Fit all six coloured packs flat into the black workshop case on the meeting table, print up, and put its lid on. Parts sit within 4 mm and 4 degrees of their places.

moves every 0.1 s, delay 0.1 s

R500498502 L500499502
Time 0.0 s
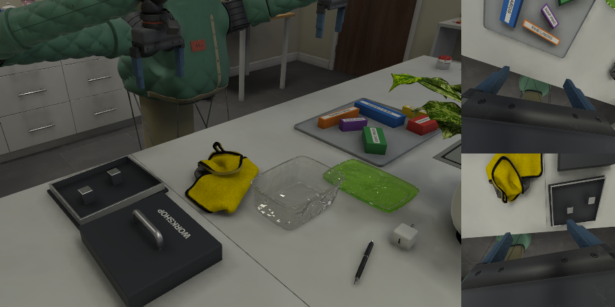C530 R457584475500600500432500427110e338567496 L580576570500600500432500427110e630539684

B498504500
R500498501 B494515500
B488528500
B483540500
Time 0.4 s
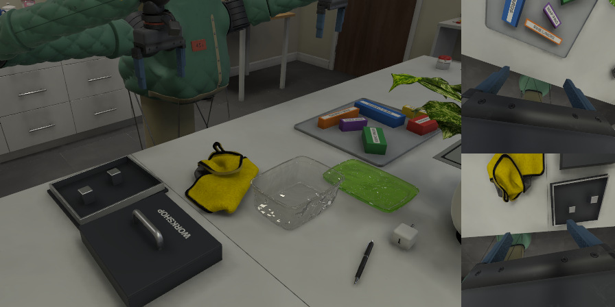C530 R458585478500600501432501427110e339567499 L581576573500600501432501427110e631539687

R501495506 B479549500
B477554500
B477555500
B479550500
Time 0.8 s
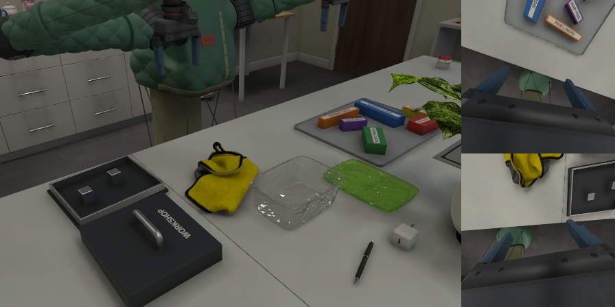C530 R466584501500600500432500427110e347567519 L590576596500600500432500427110e638539708

B482541500
B487529501
B494515501
hold
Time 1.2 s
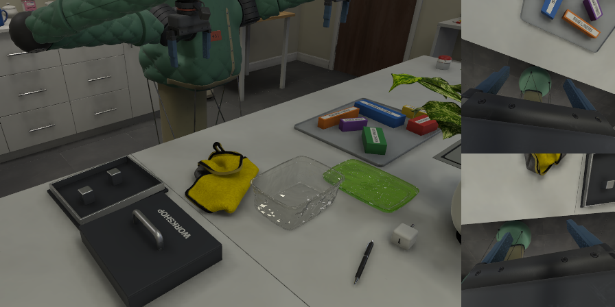C530 R472584517500600500432500427110e353568536 L595576611500600500432500427110e644539724

hold
hold
hold
hold
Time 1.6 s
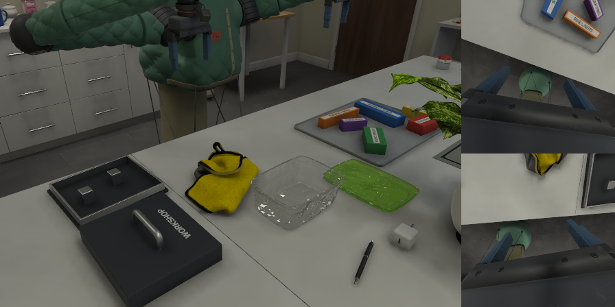C530 R472585516500600501432500427110e354568537 L595576610500600501432500427110e645539725

hold
hold
hold
hold
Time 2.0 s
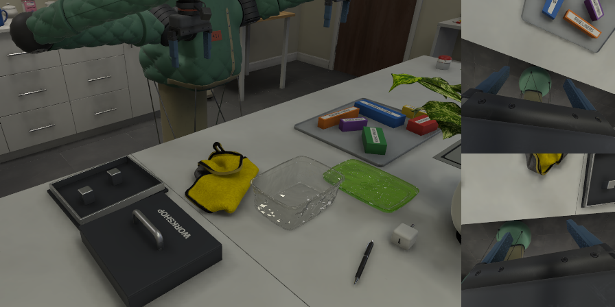C530 R472584516500600500432500427110e354567537 L595576611500600500432500427110e645539726

hold
R506499504500500500462
R514502507e513489493
R528506512e521480489
